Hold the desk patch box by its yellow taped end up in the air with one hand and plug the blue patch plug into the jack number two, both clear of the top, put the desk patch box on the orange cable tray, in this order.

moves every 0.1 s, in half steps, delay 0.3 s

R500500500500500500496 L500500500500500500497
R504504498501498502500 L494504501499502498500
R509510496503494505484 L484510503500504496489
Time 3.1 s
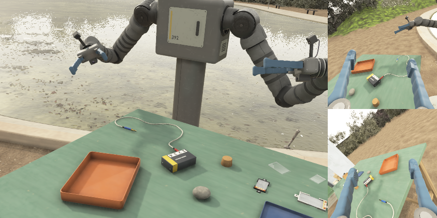C522 R432572530518507402411543486124e438594671 L583554483401507507510541591124e642600545

R522522490508488512500 L463522507500508491500
R536536483512480521471 L441536511500514487480
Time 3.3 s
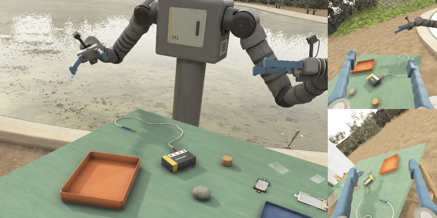C522 R432572530518507402411543486124e438594671 L583554483401507507510541591124e642600545

R550550476516472528500 L418550515500518482500
R559560471518466533483 L402560519501522479490e489496472
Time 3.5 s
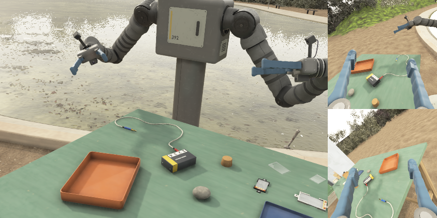C522 R433573529520508402410541485111e437593671 L581555483401508509511541590115e643600545

R563564469519462535500 L392564521500524478500e483496461
R563566469519458535484 L389566523499526476489e479494452
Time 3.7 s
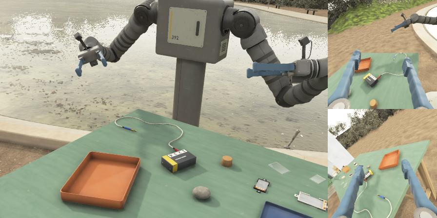C522 R436576528525513404409536481091e434592670 L576559484402512513517540590103e643599544

R564568471517456536500 L389568523499526474500e476490445
R564568471517454534484 L389570523499524474490
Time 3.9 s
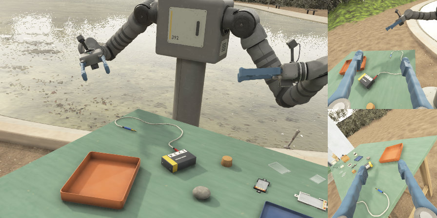C522 R442582525533521408408528473075e428589667 L567564486404518520526539589093e642599542

R564568471514454533500 L388568521499524474500
R564566471513452531491 L388568521499524474489
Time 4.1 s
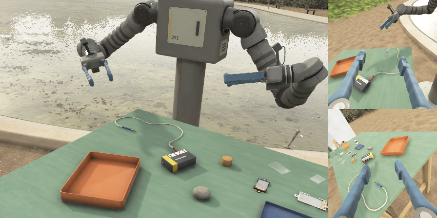C522 R447587522542530414409520463060e421585661 L557570488407525528536537586082e640598538

R566566470512450530500 L390568520500524473500e439490430
R566566470511450528500 L390568520501524475490e427492431
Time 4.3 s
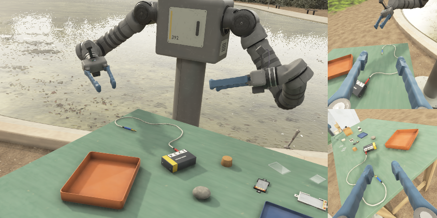C522 R453593520549538422413513452044e416583655 L547576490412532535545534583072e638597533

R562562472511450523500 L390568520499524476500e416492432
R555558476510454522500 L388568521499524476493e410488433
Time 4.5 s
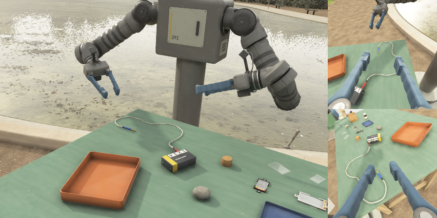C522 R459599517556546431420507440036e413583646 L538582491418539542554530579061e635596526

R544546481508462516500 L388566521499524474500e400486435
R531532487503474512497 L387566519499524474497e391482440
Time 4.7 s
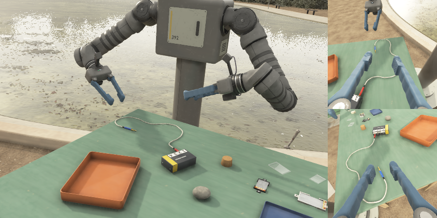C522 R464605514562553441430503429036e412583637 L528588493424544548562525575050e629595520

R519518493502484508500 L390566520499524474500e383478443
L390566520497524475500e378474450
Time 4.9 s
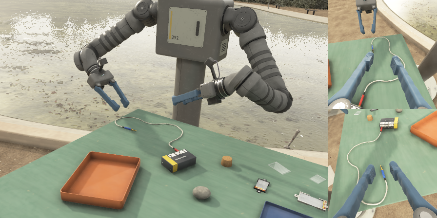C522 R469610512566558452440501420036e411584627 L519593495432550554569520569043e621594514

R504502498501498502497 L394562520498524477500e377472457
L404556518498522479500e381468466
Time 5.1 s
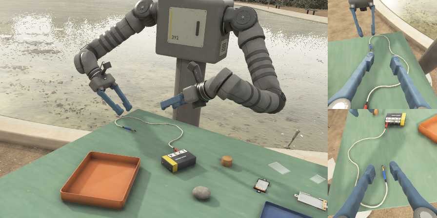C522 R472613511567561458446500416036e411584621 L509599497440555559576514564040e612593509

L422546513498516483500e402472476
R500500500 L444534509498512487500e429478486
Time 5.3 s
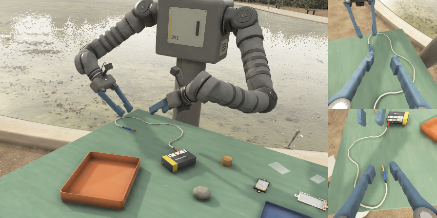C522 R472613511567562459448500414033e412583619 L500605499449559563581509558040e601591504

L467520505497506493500e457488494
hold
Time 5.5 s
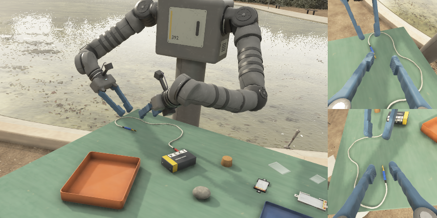C522 R472613511567562459448500415033e412583619 L491610500458562566586503552040e591588501

hold
hold
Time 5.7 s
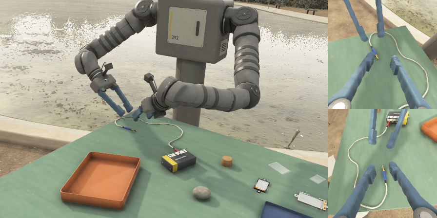C522 R472613511567562459448500415033e412583619 L487613501462563568587500549040e583586499

R500510500500498500500 L498506501500500500479
R502524499500496500493 L497512504500500500460
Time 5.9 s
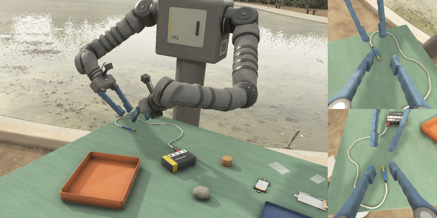C522 R472613511567562459448500415033e412583619 L486613501463564567588500548040e581585499

R504544500500492500500 L493522508500498500500
R506560499500490500491 L489528514500496500500
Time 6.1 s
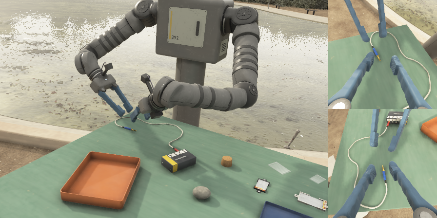C522 R472613511567562459448500415033e412583619 L486613501463564567588500548040e581585499

R506564499500490500500 L484534521500494500500
R506558499 L480538527500494500500
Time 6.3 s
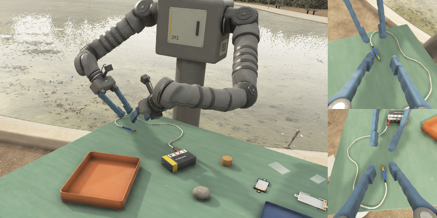C522 R473616511568562460449500414033e412584618 L485614501463564567588500548033e581585499

R506548499 L478538528500492500500
R504538498 L480536527500492500500
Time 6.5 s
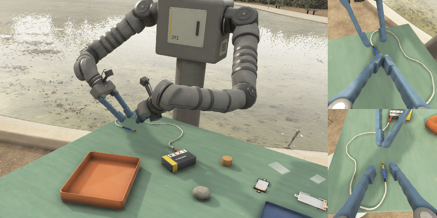C522 R473621511569562462452500412029e413585618 L484617503462564567587500549000e580586500

R504526498 L484528521
R504518498500500500500 L487520515500496500500
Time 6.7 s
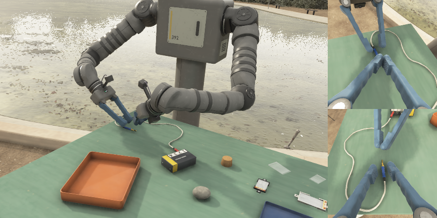C522 R474626511570561464454500411024e414587617 L482620505461564566586500551000e580589502

R502514499 L493510508
hold
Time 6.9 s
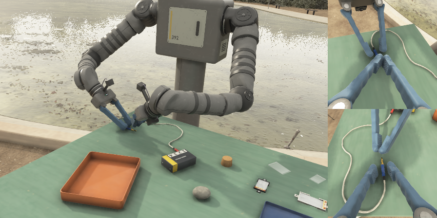C522 R474629510570561464454500411024e415588617 L481623507460564565585500553000e580591504

hold
hold
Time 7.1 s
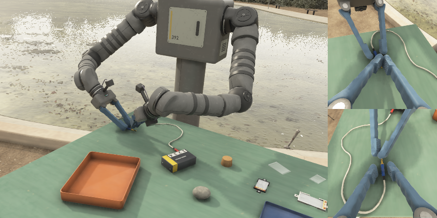C522 R474629510570561463454500411024e416588617 L480625509459564565584500554000e579593506

hold
hold
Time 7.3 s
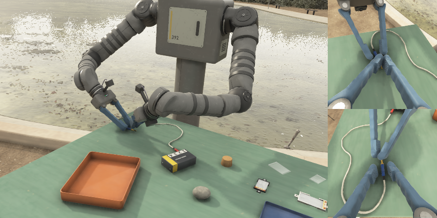C522 R474629510570561463454500411024e416588617 L479625509459564565584500554000e579593506

R502510499 L499510498
R502508499501500502496 L499520498
L500526500
L500524500e496510511
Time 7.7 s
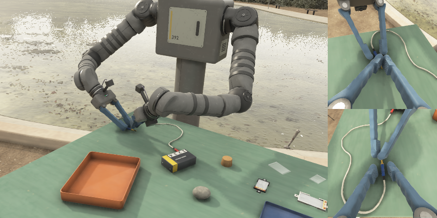C522 R474629510570561463454500411024e416588617 L480625509459564565584500554000e579593506

L500516500
L499510498
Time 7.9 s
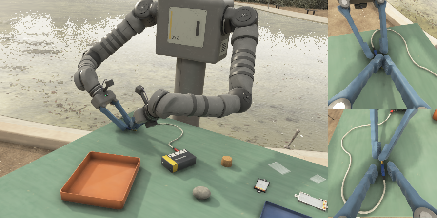C522 R474629510570561464454500411024e415588617 L479627509459564565584500554000e579593507

hold
R502508499500500500490
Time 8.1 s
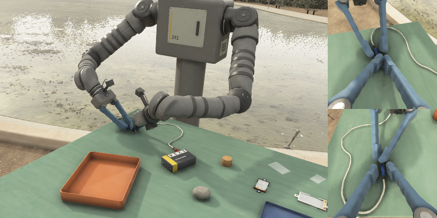C522 R474629510570562464454500411020e415588617 L480629509459564565584500554000e579594507

R502508499500500500490
R501508497500500500494
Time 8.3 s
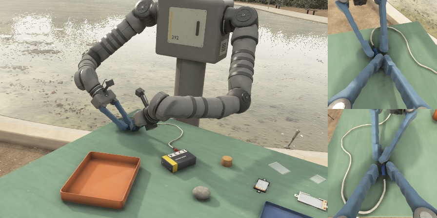C522 R474629510570562464454500411020e415588617 L479629509459564565584500554000e579594508

R501508497500500500494
hold
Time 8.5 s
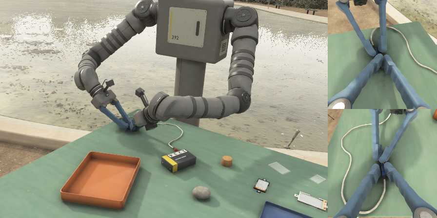C522 R474629511570562464454500411011e415588617 L479629509459564565584500554000e579594508

hold
hold
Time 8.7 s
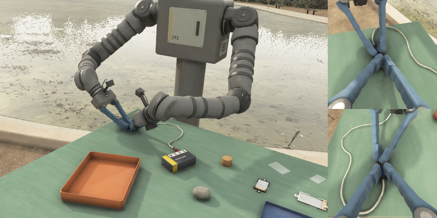C522 R474629510570561464454500411006e416588617 L479629509459564565584500554000e579594508

hold
L501500497
L503490496
R501506497 L504472494
R499504498 L506452488500498500509
R499498498 L513440476497490495500
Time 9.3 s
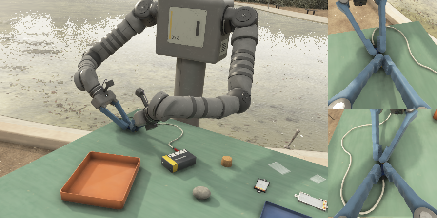C522 R474629510570561464454500411006e416588616 L479629509459564565584500554000e579594508

R497490499 L524438462496480487530
R495478503 L536444440494462474500e534482479
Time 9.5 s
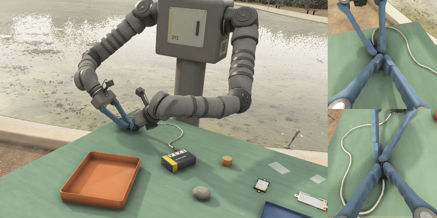C522 R474629510570561464454500411006e416588617 L480628508459564565584500554000e579594507

R491468504 L548452421491444464540e543482479
R491466504 L560464400490426456528e557480479
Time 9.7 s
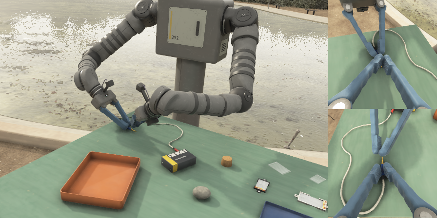C522 R474629510570561464454500411006e416588617 L481623507458565563583499556000e580592505

R493468503 L571472385487412455534e572468470
R495474503 L578480376486400458500e589452463
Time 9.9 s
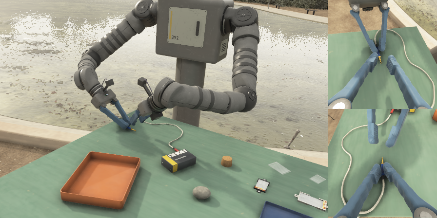C522 R474628510570561464454500411006e415587617 L483617502457569558578495563030e583590503

R496482502 L579484370484394463514e594440461
R498490501 L581490369484388472500e598432464
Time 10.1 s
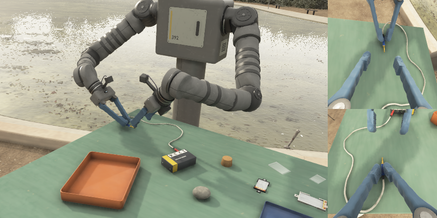C522 R473625511570562464454500411006e414586617 L488614494455576547562489578058e588589502

L581494369484388481500e594428470
L577500378484394490500e583434478
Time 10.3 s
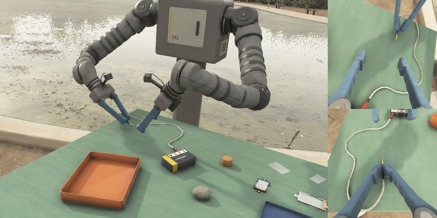C522 R472623511570562463454500411006e413585617 L495612484455584531536486592080e595586499

L568502393485406496500e565442484
L551504422487428500500e546456489
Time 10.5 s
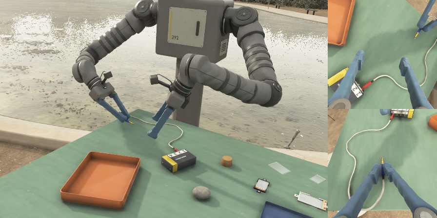C522 R472621511570562464454500411006e413585617 L502611473456589511503489599088e603580495

L536502445489450501500e530466492
L519502471494474501500e515480495
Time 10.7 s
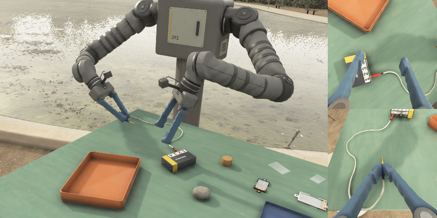C522 R472621511570562464454500411006e413585617 L509611461459591493470494595088e611574493

hold
hold
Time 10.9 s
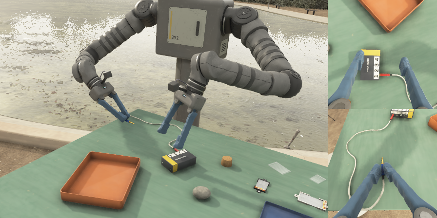C522 R472621511570561464454500411006e413585617 L514611454463591479447498585088e616569492

hold
hold
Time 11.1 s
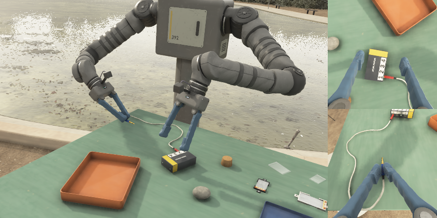C522 R472621511570561464454500411006e413585617 L516611450465590473439500579088e617567491

L497512495500500500497
L495526489500500500493
L492550484
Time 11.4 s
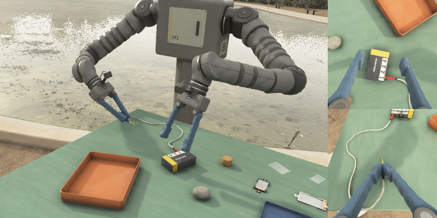C522 R472621511570561464454500411006e413585617 L516611450466590473438500579088e618567491

L490566480500500500492
L491574482
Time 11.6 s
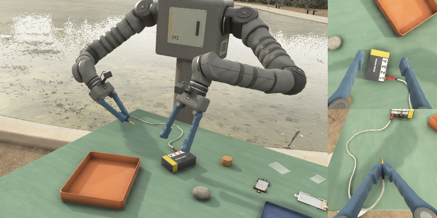C522 R472621511570561464454500411006e413585617 L516612449466590473438500579088e617567491

L492570488
L496554495
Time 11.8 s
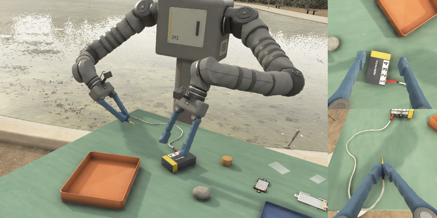C522 R472621511570561464454500411006e413585617 L515617448466590473438500579080e616569492

L499538498
L499520498
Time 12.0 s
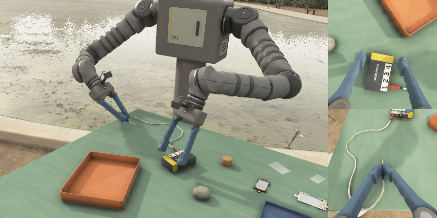C522 R472621511570562464454500411006e413585617 L514623446466590473438500579080e615571493

hold
hold
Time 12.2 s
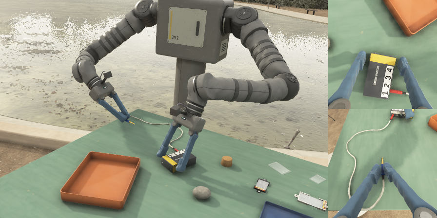C522 R472621511570562464454500411006e413585617 L514628446466590473438500579080e614574494

L500500500500500500460
L500500500500500500460
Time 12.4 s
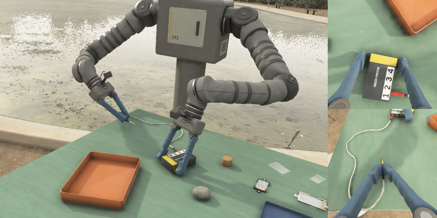C522 R472621511570562464454500411006e413585617 L514630446466590473438500579080e614575495

L500500500500500500460
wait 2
L500500500500500500460
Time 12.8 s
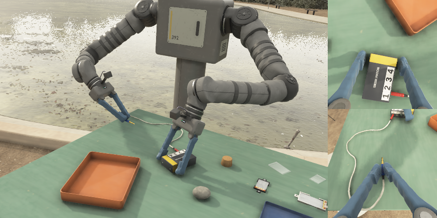C522 R472621511570561464454500411006e413585617 L514630446466590473438500579080e614575495

L500500500500500500490
L500500500500500500490
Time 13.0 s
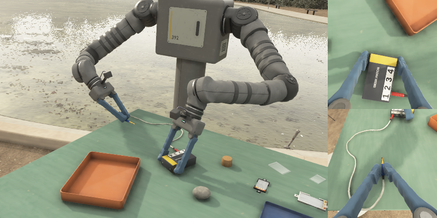C522 R472621511570561464454500411006e413585617 L514630446466590473438500579060e614575495

L500500500500500500490
hold
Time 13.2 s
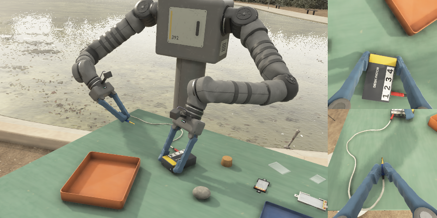C522 R472621511570561464454500411006e413585617 L514630446466590473438500579059e614575495

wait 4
R500496500 L500492500
R500492500 L500480500
R500482500 L500456500
R500476500 L500436500
R499466498502500499500e497494495 L498418501
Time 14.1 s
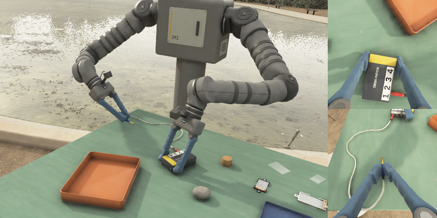C522 R472621511570561464454500411006e413585617 L514629446466590473438500579059e614575495

R499460494505504497500 L496408500501500502500
R501450479512512492500 L481408498500500509500
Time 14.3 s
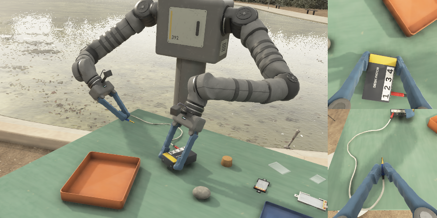C522 R472620511570561464454500411006e412584617 L514625446465590473438500579059e614574494

R501442462522522485500 L464416500497502517500
R502432439535532476500 L442426499496502529500
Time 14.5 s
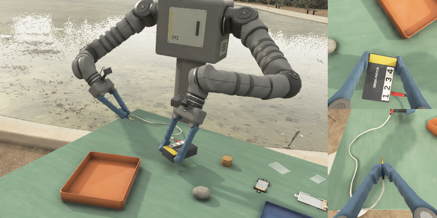C522 R472617511570562464454500411006e412584617 L514618446465590473438500579059e614571492

R502424421547542468500 L425430496493502537500
R502418408554550465500 L414436497494502543500
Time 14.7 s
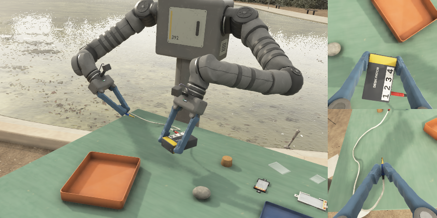C522 R472612509570561463450505413006e412583615 L512610446463589472438499578059e614567491

R504414403558552463500 L411438496493502546500
R504414403557552461500 L410440497493502546500e468552522
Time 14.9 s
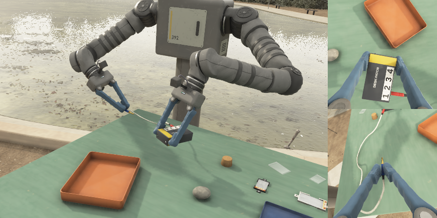C522 R472606504571560463443518420006e412582611 L507604446455585471439494579059e614567490

R505418404555550462500 L414442497494502543500
R509434413547544468500 L426450498494500538500
